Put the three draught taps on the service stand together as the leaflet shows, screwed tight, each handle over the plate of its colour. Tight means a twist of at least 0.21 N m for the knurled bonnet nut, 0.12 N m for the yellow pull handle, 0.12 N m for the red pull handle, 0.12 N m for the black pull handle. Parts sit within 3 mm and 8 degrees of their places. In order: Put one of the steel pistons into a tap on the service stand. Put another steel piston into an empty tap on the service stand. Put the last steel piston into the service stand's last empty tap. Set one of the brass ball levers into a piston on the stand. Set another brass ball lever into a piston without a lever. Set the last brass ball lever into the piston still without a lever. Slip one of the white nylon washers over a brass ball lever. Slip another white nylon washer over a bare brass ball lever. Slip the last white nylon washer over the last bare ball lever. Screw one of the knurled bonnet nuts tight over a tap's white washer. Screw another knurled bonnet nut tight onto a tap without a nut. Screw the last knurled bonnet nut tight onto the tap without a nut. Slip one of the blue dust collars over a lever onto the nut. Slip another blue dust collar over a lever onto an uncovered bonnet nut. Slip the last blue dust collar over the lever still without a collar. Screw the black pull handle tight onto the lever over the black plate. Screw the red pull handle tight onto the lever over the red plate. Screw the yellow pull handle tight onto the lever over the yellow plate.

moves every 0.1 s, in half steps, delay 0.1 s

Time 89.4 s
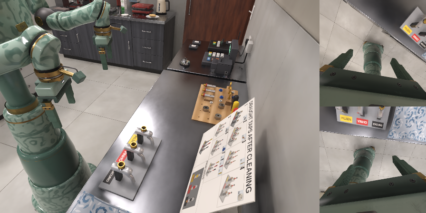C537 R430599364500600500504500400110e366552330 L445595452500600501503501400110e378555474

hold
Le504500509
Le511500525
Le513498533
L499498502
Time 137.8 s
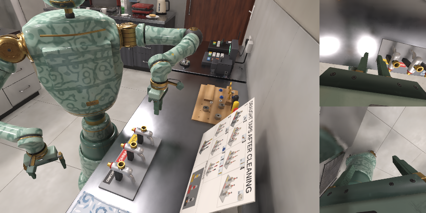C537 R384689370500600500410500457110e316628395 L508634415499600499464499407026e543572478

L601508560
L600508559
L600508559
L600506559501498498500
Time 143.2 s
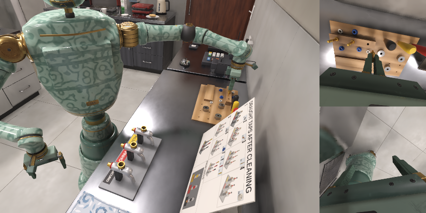C537 R384689370500600500410500457110e316628395 L599638468500600500460500408007e540574508

L418488426501528503500
L418488426499526502500
L418490426499526502500
L418488426499528502500
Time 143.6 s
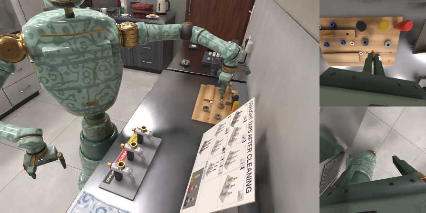C537 R384689370500600500410500457110e316628395 L583635452501600501443501418007e540574509

L417488425499528502500
L417488425499528502500
Re498500499 L418490426501528503500e509492461
L418490426501526503500
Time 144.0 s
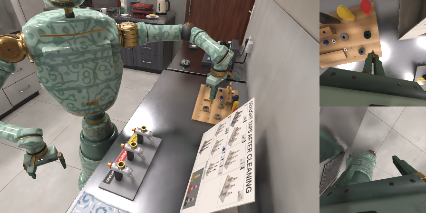C537 R384689370500600499410500457110e316628395 L566633436500600501427501431007e541574503

L419486424499526502500
L418488426499528502500
L419488429499528502500
L419490429499526502500
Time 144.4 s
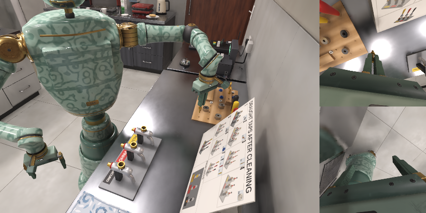C537 R384689370500600499410500457110e316628395 L549631420500600500415500447007e543572491

L418488426500526500500
L418488426500526500500e496486425
L420488427497526501500
L420488427497528501500
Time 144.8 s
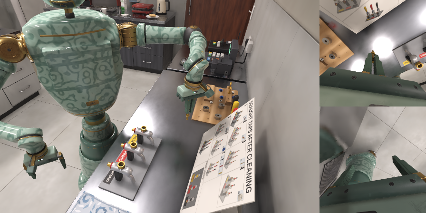C537 R384689370500600500410500457110e316628395 L532629404500600500407500464007e542570475

L419488429500528500500
L420488427500526500500
L420488427497526501500
L420488427497526501500
